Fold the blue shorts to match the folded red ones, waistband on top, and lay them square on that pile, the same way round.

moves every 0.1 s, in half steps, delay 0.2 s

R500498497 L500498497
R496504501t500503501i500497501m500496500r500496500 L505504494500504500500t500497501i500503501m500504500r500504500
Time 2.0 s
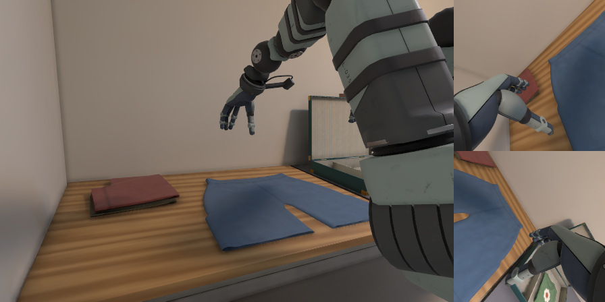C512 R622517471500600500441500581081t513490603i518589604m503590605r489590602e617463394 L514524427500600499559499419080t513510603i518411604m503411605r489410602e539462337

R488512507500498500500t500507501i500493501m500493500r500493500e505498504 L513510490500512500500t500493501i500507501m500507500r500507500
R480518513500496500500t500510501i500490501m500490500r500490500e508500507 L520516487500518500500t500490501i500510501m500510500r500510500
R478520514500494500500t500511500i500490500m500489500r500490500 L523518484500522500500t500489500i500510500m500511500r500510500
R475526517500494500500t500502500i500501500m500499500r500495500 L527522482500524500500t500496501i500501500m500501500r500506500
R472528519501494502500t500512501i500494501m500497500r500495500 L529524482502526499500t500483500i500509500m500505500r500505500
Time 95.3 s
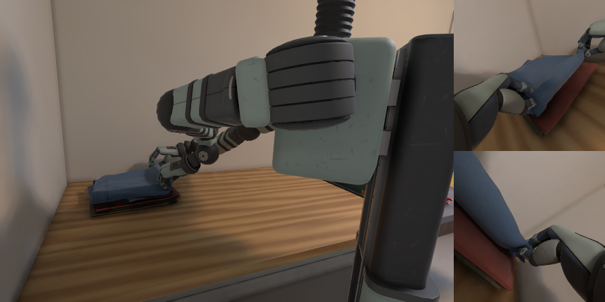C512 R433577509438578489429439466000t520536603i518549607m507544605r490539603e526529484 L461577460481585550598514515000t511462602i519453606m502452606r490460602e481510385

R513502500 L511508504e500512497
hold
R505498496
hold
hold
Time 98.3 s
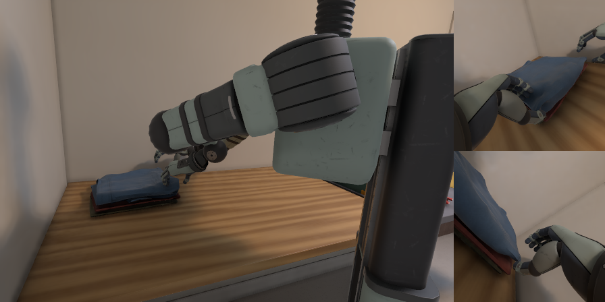C512 R442573512438578490429438466043t512512604i518567606m504567605r490567602e532517493 L467572457482584551598514513042t513488605i518433605m503433605r490433602e479520379

R519478498 L510478487501500502500e516584462
R515482496 L499484478498496501500e518570468
R512484496 L501486482e513536485
R510490497 L505490491
R506496498
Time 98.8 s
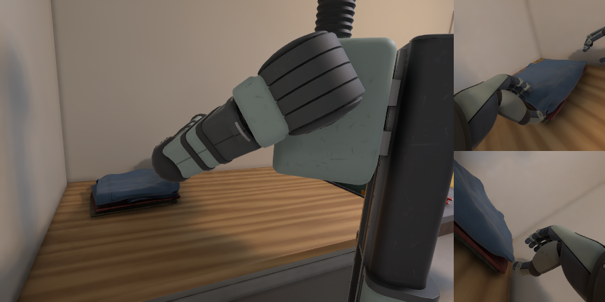C512 R446569512438578490429439466043t512512604i518567606m504567605r490567602e534508497 L468567454482584551598513512042t513488605i518433605m503433605r490433602e483535373

hold
L500498497
hold
hold
hold
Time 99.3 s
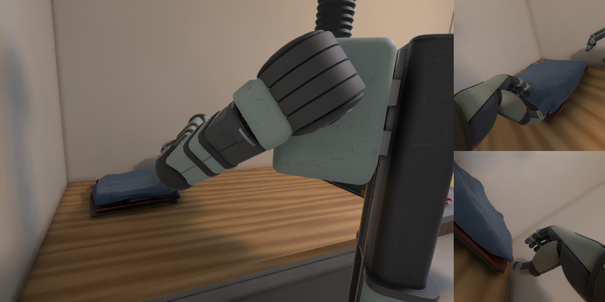C512 R447568513438578490429439466043t512512604i518567606m504567605r490567602e534508497 L469566454482584551598514512042t513488605i518433605m503433605r490433602e483536373

hold
R499496496
hold
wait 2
R505484494501502494500t500497500i500503500m500503500r500504500 L497490487498504501500t500503500i500496500m500496500r500496500
R509470488502504486500t500493500i500507500m500507500r500507500 L493480478497508502500t500507500i500493500m500493500r500493500e490514475
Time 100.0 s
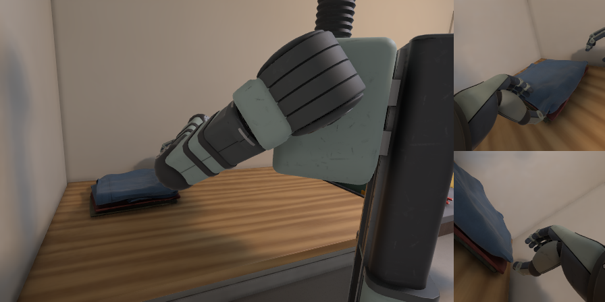C512 R447568512438578490429439466043t512512604i518567606m504567605r490567602e534508497 L469566454482584551598514512042t513488605i518433605m503433605r490433602e483536373

R512458486503506480500t500490500i500510500m500510500r500510500 L491474472497512502500t500510500i500490500m500490500r500490500e490518467
R513454485501508479500t500489500i500511500m500511500r500511500 L487472467497514502500t500511500i500489500m500489500r500489500e491518469
R516450485500508474500t500488500i500511500m500511500r500511500 L484470467494514502500t500511500i500489500m500489500r500489500e496520468
R519446485501508472500t501489499i500510499m500511500r500509500 L483466465492514503500t500511499i500492500m500489500r500491500e501524469
R518442484502508470500t501491499i500508499m500509500r500508500 L482464463494516505500t500509499i500494500m500491500r500491500e505526471
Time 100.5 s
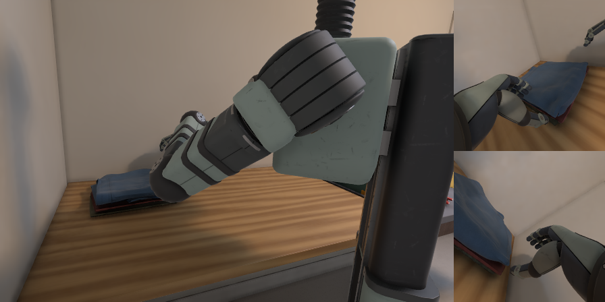C512 R450560510450586494418451470066t512501604i518579606m504579605r490579603e535484497 L466561448485585550599516502066t513500605i518421605m503421605r490421602e482542364

R518442484502508470500r500506499 L482464461494518505500i500495499e512528476
R518440484502510470500 L482462461494520502500e523530484
R518440484502510470500t500499500 L482462461494518502500e533532490
R516446485502508470500 L483468465494516505500e524530476
R514454489502506476500 L487472470494514505500e515530458
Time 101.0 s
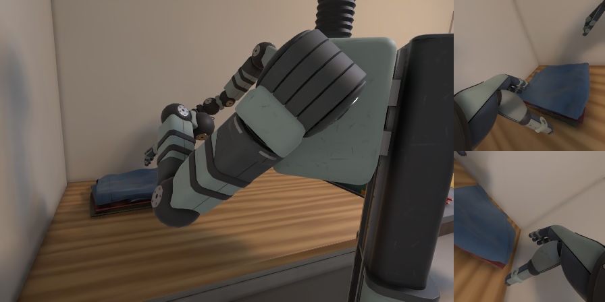C512 R455545507475597499406475477081t513490603i518587605m504589606r489590602e537459488 L460552438491588547597518485080t512510603i518411604m503411605r490410602e489551359

R511458489501506479500 L485472471495514504500e516530452
R513458487503506478500 L484470469495514504500e521526461
R513456487502508476500 L486470468494514505500e520520477
R513456487502508476500 L486472468494514505500e517512492
R514456489501506479500 L484474469495512504500e512504503
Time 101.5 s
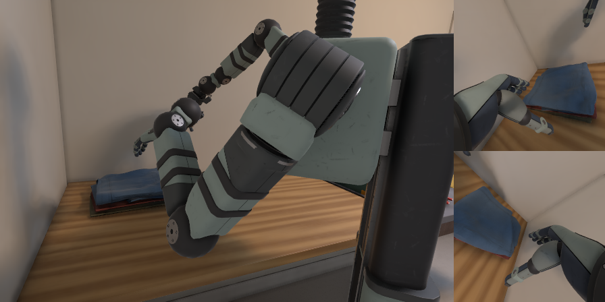C512 R460533504498600501401498483081t513489603i518587605m504589606r489590602e536447477 L456544430494590543594519471080t512510603i518411604m503411605r490410602e496559350

R513462490503506480500 L486476473495512504500e505500509
R510468490501506482500 L489480476495510504500e497496510
R507478492 L493488485497506502500e495496506
R502490496500500497500 L497494492e497498502
Le498500501
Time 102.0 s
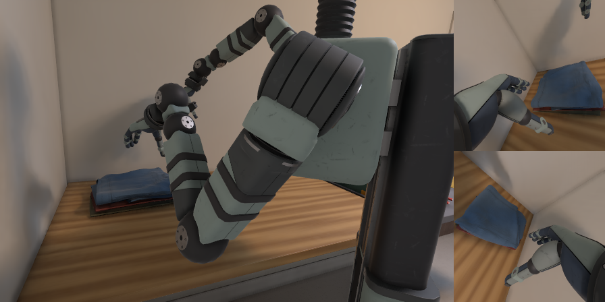C512 R463523502517599502402517490081t513489603i518587605m504589606r489590602e535442470 L452538423496592539590520461080t512510603i518411604m503411605r490410602e497559352

hold
R502498496
hold
hold
hold
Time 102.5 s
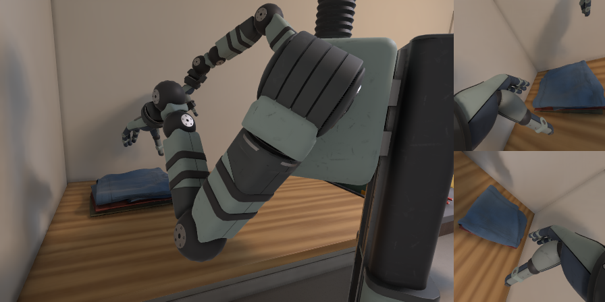C512 R463522502517599502402517490081t513489603i518587605m504589606r489590602e535442470 L452538423496592539589521460080t512510603i518411604m503411605r490410602e497559352

hold
hold
hold
hold
hold
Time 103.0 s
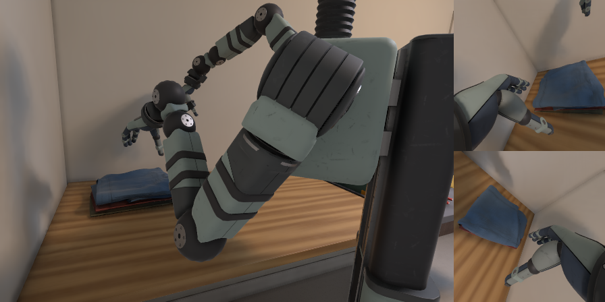C512 R463522502517599502402517490081t513489603i518587605m504589606r489590602e535442470 L452538423496592539589521460080t512510603i518411604m503411605r490410602e497559352

hold
hold
hold
hold
hold
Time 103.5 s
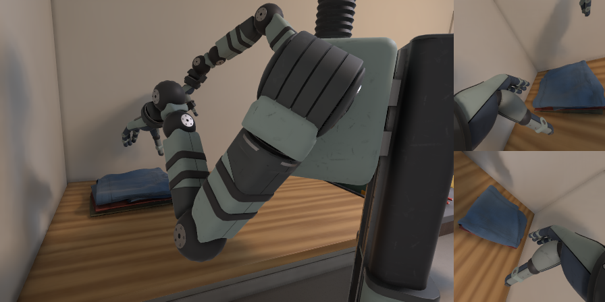C512 R463522502517599502402517490081t513489603i518587605m504589606r489590602e535442470 L452538423496592539589521460080t512510603i518411604m503411605r490410602e497559352

done
